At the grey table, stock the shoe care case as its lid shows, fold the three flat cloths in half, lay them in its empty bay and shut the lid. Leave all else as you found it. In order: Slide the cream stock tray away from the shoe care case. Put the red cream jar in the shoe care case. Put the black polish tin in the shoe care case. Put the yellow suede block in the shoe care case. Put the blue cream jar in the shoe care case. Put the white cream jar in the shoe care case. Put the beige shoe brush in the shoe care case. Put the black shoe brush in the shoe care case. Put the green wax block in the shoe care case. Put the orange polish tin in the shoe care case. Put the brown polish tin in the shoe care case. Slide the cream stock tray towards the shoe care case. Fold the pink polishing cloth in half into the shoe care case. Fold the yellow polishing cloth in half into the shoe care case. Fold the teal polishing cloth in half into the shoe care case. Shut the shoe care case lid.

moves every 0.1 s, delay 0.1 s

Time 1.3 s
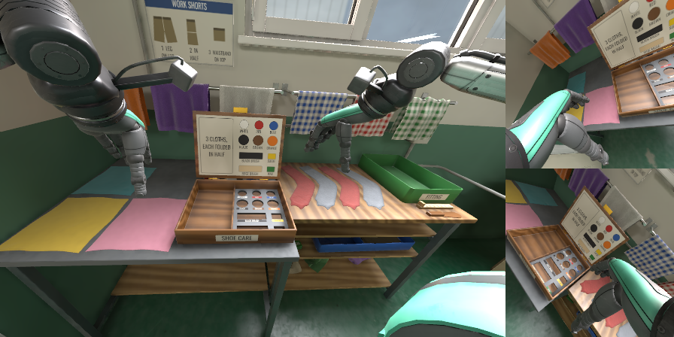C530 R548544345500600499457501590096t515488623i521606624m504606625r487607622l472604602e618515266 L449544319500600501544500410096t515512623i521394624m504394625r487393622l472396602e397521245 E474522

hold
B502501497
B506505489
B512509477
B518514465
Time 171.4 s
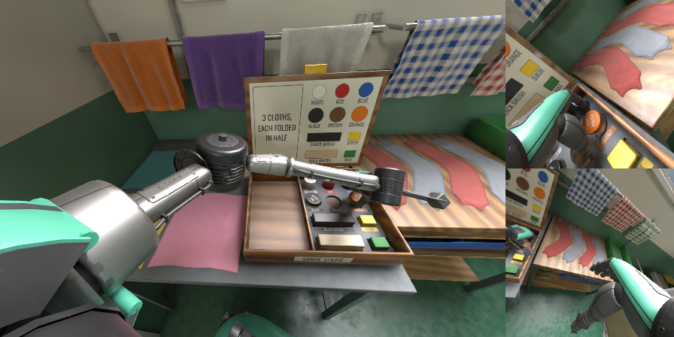C543 R623539265499600499543501590096t515488623i521606624m504606625r487607622l472604602e604511161 L576613334501599512461511408026t516481624i515425625m506455562r490457556l478458551e482553313 E526535

L500504500
L500499500
hold
hold
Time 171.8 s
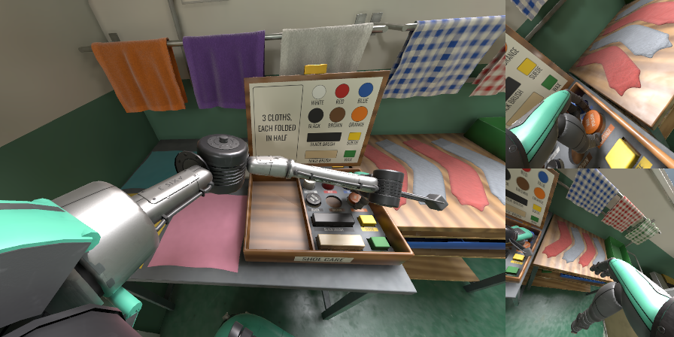C543 R623539265499600499543501590096t515488623i521606624m504606625r487607622l472604602e604511161 L576614334501599511461511408026t516481624i515425625m506455562r490457556l478458551e482553313 E526535

L500500500
hold
hold
Lt500480496
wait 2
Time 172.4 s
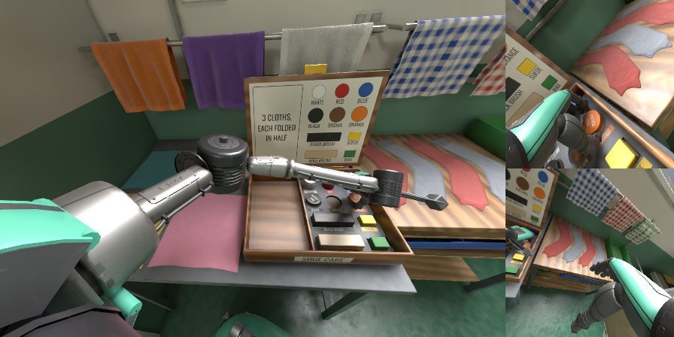C543 R623539265499600499543501590096t515488623i521606624m504606625r487607622l472604602e604511161 L576614334501599511461511408026t516481624i515425625m506455562r490457556l478458551e482553313 E526535

L499499501
hold
L499500501
L499500501
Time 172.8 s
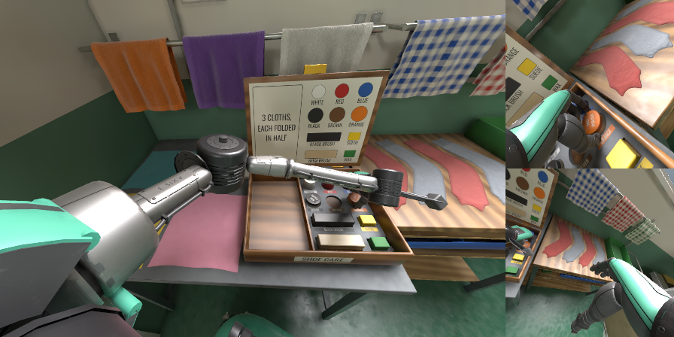C543 R623539265499600499543501590096t515488623i521606624m504606625r487607622l472604602e604511161 L576614334501599511461511408026t515481624i515425625m506455562r490457556l478458551e482553313 E526535

L499501501
hold
L500500500
hold
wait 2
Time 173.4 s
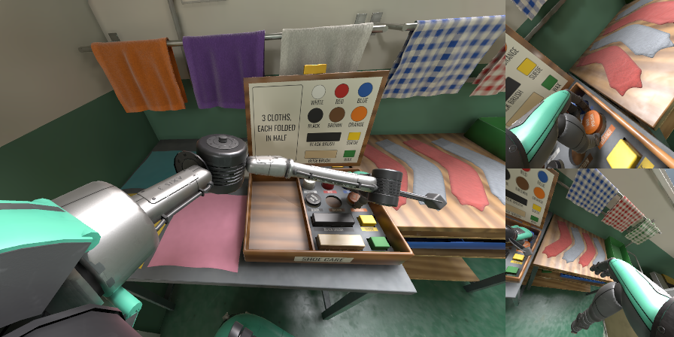C543 R623539265499600499543501590096t515488623i521606624m504606625r487607622l472604602e604511161 L576614335501599511461511408026t515481624i515425625m506455562r490457556l478458551e481553313 E526535

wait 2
Lt503481496i502519496
L500499500t501491499i501509499
Lt500501500i500499500
L500498500
Lt500501500i500498500
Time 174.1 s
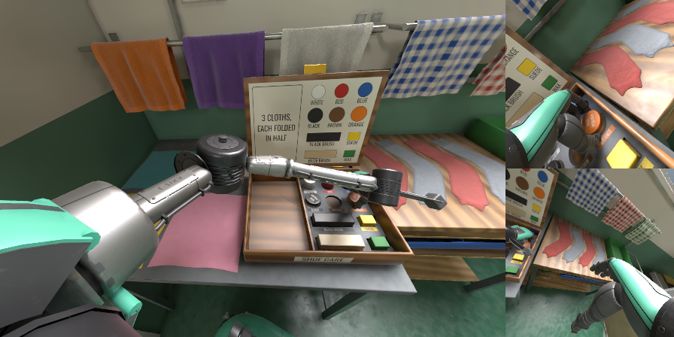C543 R623539265499600499543501590096t515488623i521606624m504606625r487607622l472604602e604511161 L576614335501599511461511408028t515482624i515424626m506455562r490457556l478458551e481553313 E526535

L500498500t500502500i500498500
Lt500503500i500497500
Lt500505500i500496500m500501505r500500503l500501503
Li500498500m500501506r500500504
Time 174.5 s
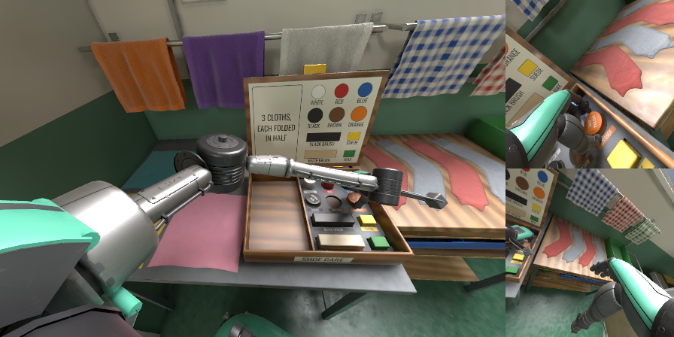C543 R623539265499600499543501590096t515488623i521606624m504606625r487607622l472604602e604511161 L576613335501599512461511408031t515484624i515421626m506455562r490457556l478458551e481553313 E526535

Lm500500506r500501504l501503504
Lm500500506r500502506l501501504
Lm500500505r500503504l500500503
Lm500501505r500502503l500500503
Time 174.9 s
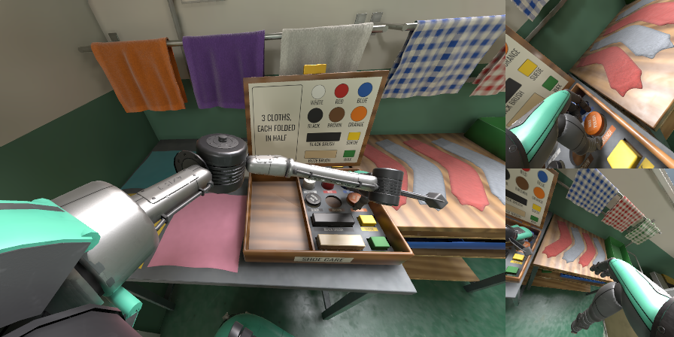C543 R623539265499600499543501590096t515488623i521606624m504606625r487607622l472604602e604511161 L576613335501599512461511408036t515488624i515419626m506456569r490458561l478461556e481553313 E526535

L499499500r500500502
L499494499r500500502
L499487498l501500501
L498481498
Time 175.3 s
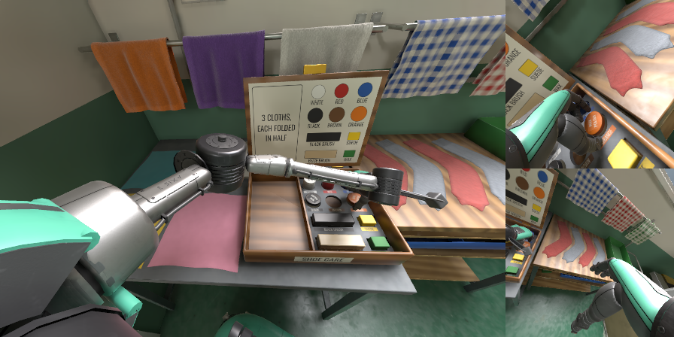C543 R623539265499600499543501590096t515488623i521606624m504606625r487607622l472604602e604511161 L576612335501599512461511408035t515488624i515419626m506457574r490460565l478461559e481553313 E526535

L497477498
L495479498
L493483498i500499500
L485487499499499499500e486492508
